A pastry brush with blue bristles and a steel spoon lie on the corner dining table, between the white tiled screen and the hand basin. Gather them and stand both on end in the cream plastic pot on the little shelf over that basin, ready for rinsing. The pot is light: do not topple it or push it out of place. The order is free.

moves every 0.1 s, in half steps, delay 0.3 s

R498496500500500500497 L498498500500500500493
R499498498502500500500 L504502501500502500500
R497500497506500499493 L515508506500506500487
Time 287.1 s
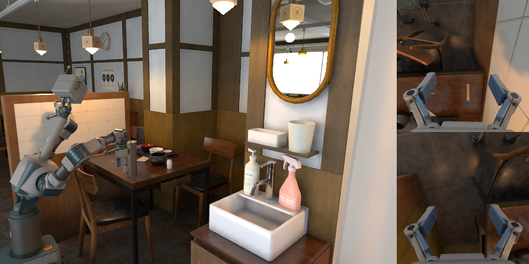C511 R386639664500600500438500579096e350595592 L230612813500600500439500579096e269589752

R497504495510502500500 L535520510500512500500
R499506494516502502495 L554532517500518500489
R500508490522502503500 L571540523500522500500
R499510487526504504496 L580546527500524500489e536530494
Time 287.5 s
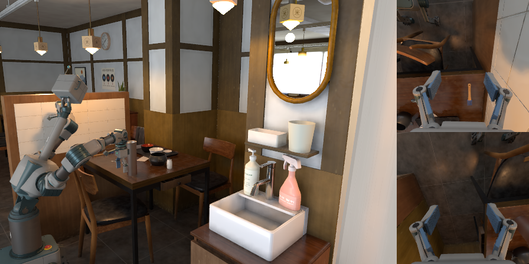C511 R386640664500600504439496579088e350597590 L234615814500600500442500582081e272590752

R497510487526504504500 L584550526500526498500
R497510487526504504495 L584550528500528498490
R496510489528504504500 L586552528500528498500
R498510489528504504496 L585552530502528499490
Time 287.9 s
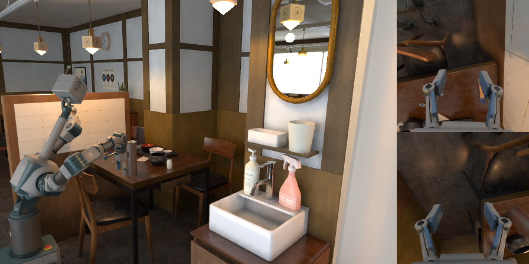C511 R386643662498598520441483579080e351604582 L249624819499600500456500590062e278595751

R498510489526504504500 L583550530502528499500
R496510489526504504495 L584550528500528498496e521534509
R497510487526502504500 L584548526500526498500e516530510
R495510487525502506496 L586544520500526498500e515530506
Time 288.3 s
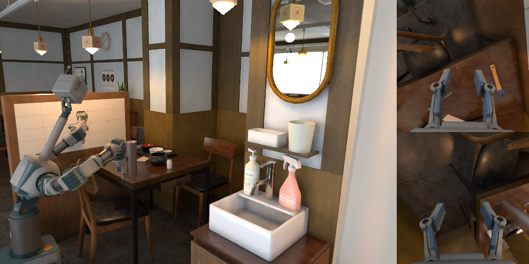C511 R386646659496592540444465575071e352618571 L268636825500600500476500597045e285602751

R496510489525504506500 L589538506502528499500
R496510489528504504495 L592528493502528499500
R497510487528502504500 L593518478500528498500
R497510487525502506496 L593514470500528498500
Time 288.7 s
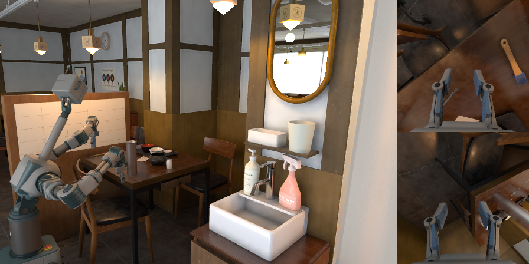C511 R385649657494582558447448567061e353637564 L288647830500600500496500600042e288609752

R496510489525502506500 L596512467500528498500
R496510489525502506496 L596510465500526500500
R496510489525502506500 L592514466500526500500
R496510489525502506495 L587518469500526498500
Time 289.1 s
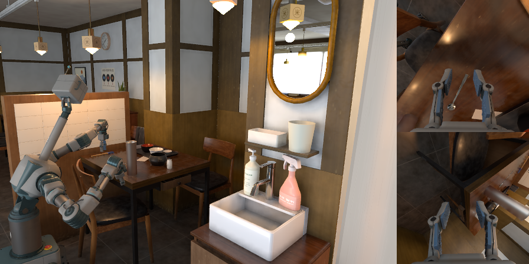C511 R386651654493567573451433556052e354662563 L309651824500600500518500598042e293614748

R496510489525502506500 L577522477500522498500
R496510489525502506500 L565530484500518498500
R496508489525500506500 L549536493499514498500
R496506491521500505500 L537538500499510498500
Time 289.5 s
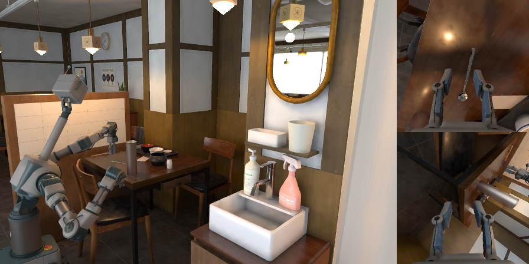C511 R385655652491549587456420540043e349686568 L332656816499600500539500592042e297619746

R497504493516500504500 L524532502500506498500
R497502495512500503500 L514522501500504498500
L504510501
R496496499502500500500 L498502500
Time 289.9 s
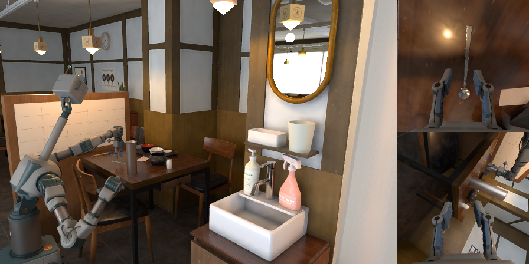C511 R385657650490534594459413527043e344698572 L342665815499600500546501589042e298625750

hold
hold
hold
hold
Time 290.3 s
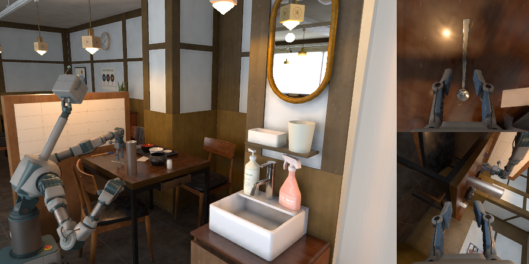C511 R385657649490531595460412524043e343700573 L343666815500600500547500588042e298625750

hold
R496494501
hold
R496494499
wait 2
L496498499500500498486
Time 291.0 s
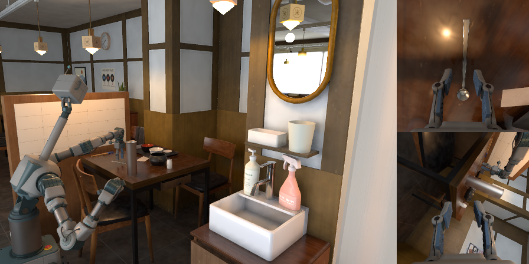C511 R385657649490531595460412524043e343700573 L343666815500600500547500588042e298625750

L498500501
R496496501 L499504504
L498506508
L500506508500498500500
L499506504
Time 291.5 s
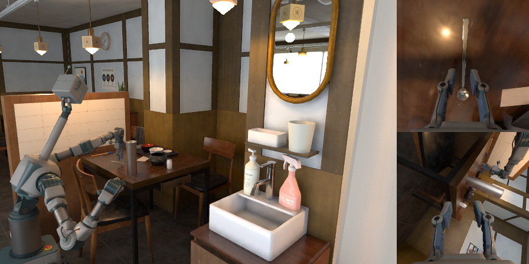C511 R385657649490531595460412524043e343700573 L343666815500600500547500588028e298625750

L498508501
L496508499
L496508499
L496508499
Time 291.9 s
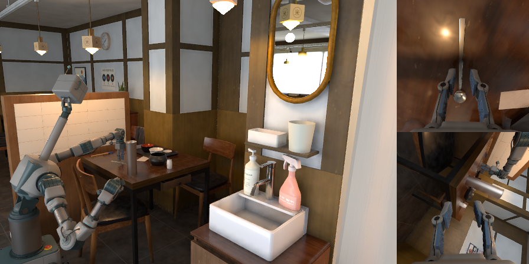C511 R385657649490531595460412524043e343700573 L344668817500600500546500589028e297627752

L496510499
L496510499
L497508497
L497508497
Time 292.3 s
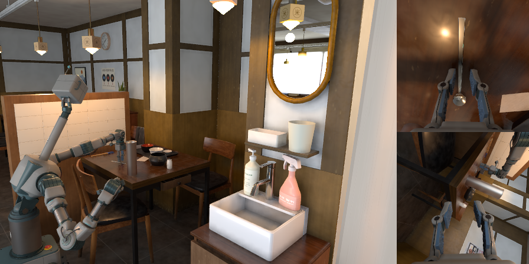C511 R385657649490531595460412524043e343700573 L344671817500600500546500589028e298628752

L496508499
L496508499
L496510499
L496498499
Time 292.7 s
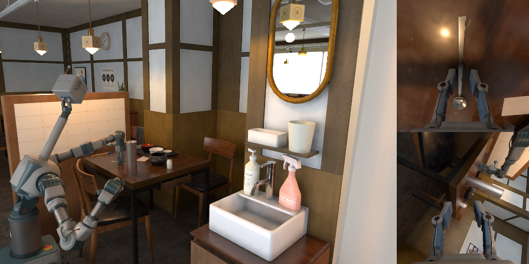C511 R385657649490531595460412524043e343700573 L344673817500600500546500589028e298629751

hold
hold
hold
hold
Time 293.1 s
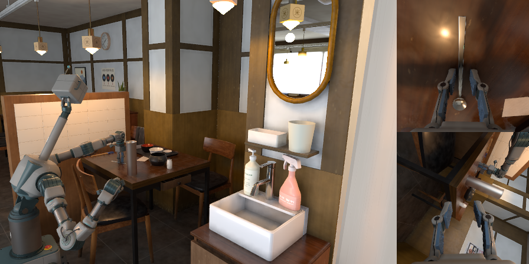C511 R385657649490531595460412524043e343700573 L344674817500600500546500589028e299629751

hold
L496500499
L496502499500500500472
hold
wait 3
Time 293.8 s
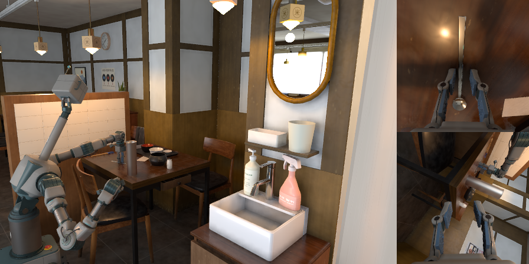C511 R385657649490531595460412524043e343700573 L344674817500600500546500589027e299629751

hold
R492494517 L496498499500500498500
R486490536 L496492499
R476484560 L496484499500498498500
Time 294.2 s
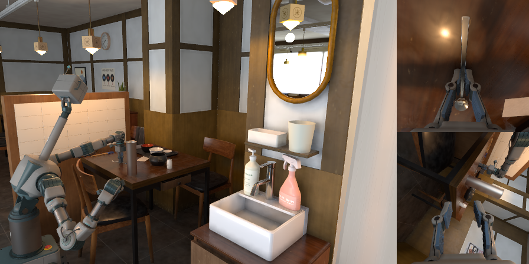C511 R385657649490531595460412524043e343700573 L344674817500600500546500589007e299629751

R466480583 L496476499
R459476599 L496470499499498498500
R456474611 L496466499497496495500
R453474616e553438512 L497460493495492495500
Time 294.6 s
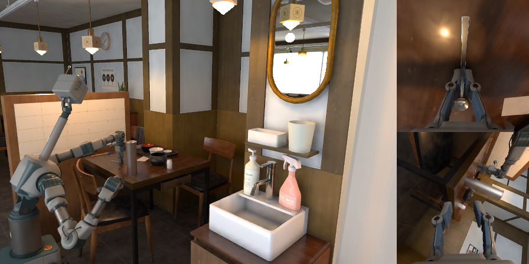C511 R382656657490531595460412525043e345698573 L344673817501600500546499589007e299629751

R453474614504500501500e557436528 L500456490495490495500
R456474609e562456553 L504454484496490493500
R460476604e563490591 L505456481494488490500
R459476607e562508621 L506456475492484490500
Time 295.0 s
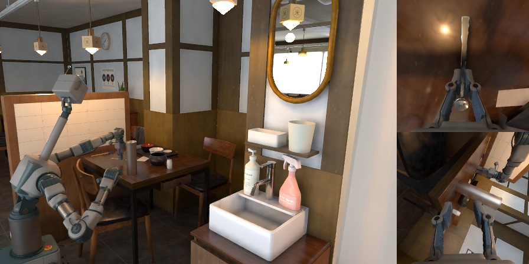C511 R374651681490532594460412525043e355686574 L344666817503600498543500590007e297625752

R455472613e556508638 L509454471490482489500
R453468616 L510452465489478487500
R451466616502502500500 L511452461487476487500
R451464614 L509448461487476487500
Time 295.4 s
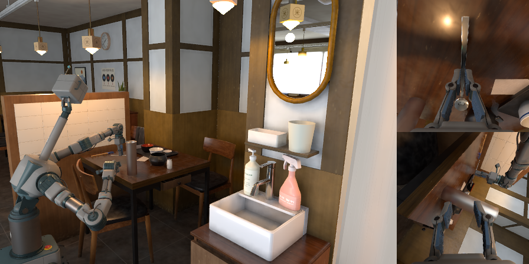C511 R364646708490531595460412524043e372680600 L346655812511599494532502595007e295619751

R451462614 L509446463485476486500
R450462611502500499500 L506448464483476486500
R449464613 L504448466483476486500
R451466614502500500500 L501448469484478488500
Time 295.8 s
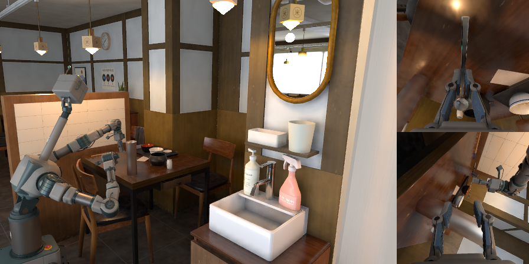C511 R356641730490530595460412524043e377678623 L349646805521597489517508598007e294614746

R454468610 L498454473486482491500
R460478602502502500500 L499462477488484491500
R469488591 L498468481489486493500
R480496567 L497476487493492496500
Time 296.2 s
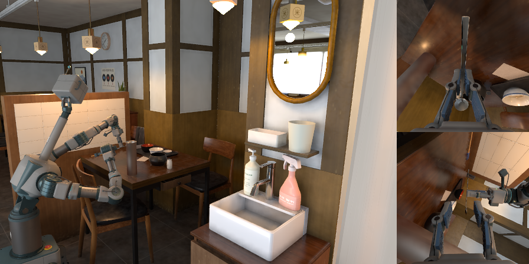C511 R346634755490530595460412523043e375671651 L351635798533593482500519598007e293608742

R488500544 L498484491495496497500
R493502521 L499490494
L499494496500498498500
hold
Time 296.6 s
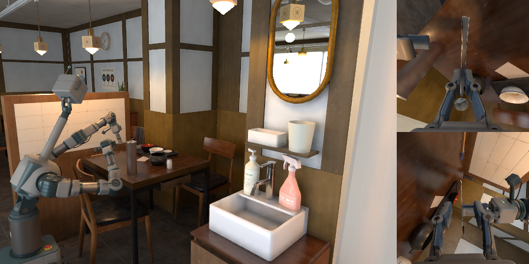C511 R340631775491529595460411523043e369667668 L351628794539589478492527596007e291605739

R499496498 L497498497500500500500
hold
hold
L497496495
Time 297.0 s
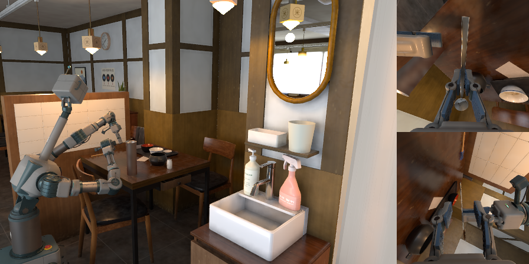C511 R339632778491529595460411523043e368667670 L351627794541589478491528595007e291605739

R500498498
hold
L497496497
R499496498
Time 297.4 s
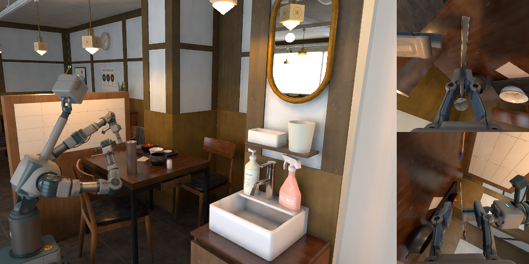C511 R339632778491529595460411523043e367667670 L351627793540589477491529595007e291605739

hold
R498498500500500500493
R497500505
R494502515500500500488
R494506527
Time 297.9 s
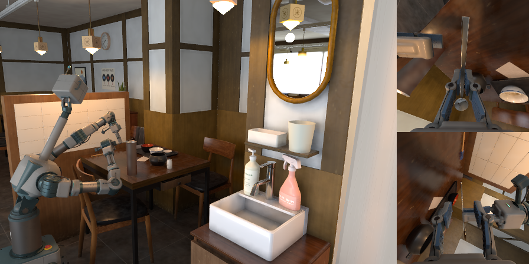C511 R339632778491529595460411523043e368667670 L350627793540589477491529595007e291604739

R492510533500498500497e488502516
R492512535e488502518
R493508531e488504518
R495506523e489504514
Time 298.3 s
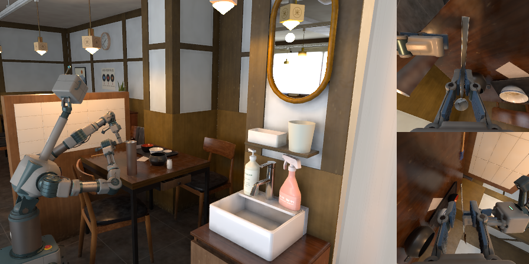C511 R339633781491529595460411523028e366668672 L350627793540589477491528595007e291604739

R497500514
R497498503
hold
hold
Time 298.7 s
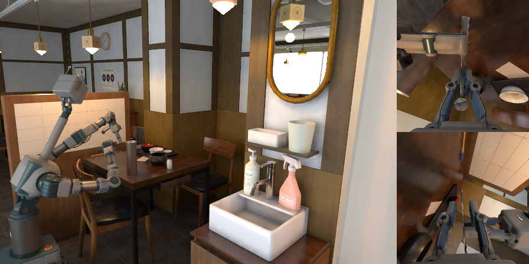C511 R338636789490529595460411523026e364667676 L350627794540589477491529595007e291605739

R499496498502500500474
hold
hold
hold
